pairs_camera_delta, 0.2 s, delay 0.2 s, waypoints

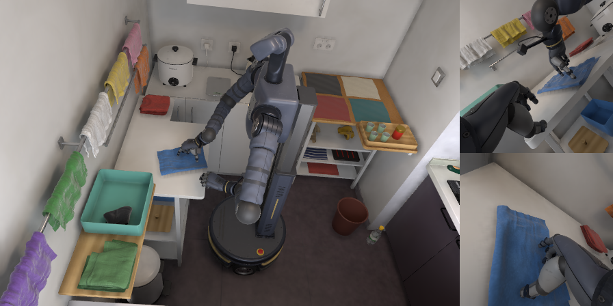R -229 25 1813, -10 68 72, -95 -28 13, 65, tips 16 -6 124, 15 104 124, 6 44 74, -10 41 66, -21 39 60. L -126 150 1679, -62 30 72, 64 72 26, 24, tips 15 -20 125, 15 -74 125, 6 -43 74, -10 -40 66, -21 -39 59. Base. Camera 1370, 9 -68 -73

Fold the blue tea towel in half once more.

R: position x=+26 y=+14 z=-4 rotation rx=+0.0 ry=+3.1 rz=+3.8 grip=+1 thumb thumb_x=+2 thumb_y=+0 thumb_z=+1 index index_x=+0 index_y=+0 index_z=+1 middle middle_x=+0 middle_y=+0 middle_z=-1 ring ring_x=+0 ring_y=+0 ring_z=+0 little little_x=+0 little_y=+0 little_z=+0 | L: position x=-1 y=+0 z=+0 rotation rx=-0.3 ry=+0.3 rz=-0.4 grip=+1 thumb thumb_x=+0 thumb_y=+0 thumb_z=+0 index index_x=+0 index_y=+0 index_z=+0 middle middle_x=+0 middle_y=+0 middle_z=+0 ring ring_x=+0 ring_y=+0 ring_z=+0 little little_x=+0 little_y=+0 little_z=-1 | base forward=+0 left=+0 turn_left=+0.0
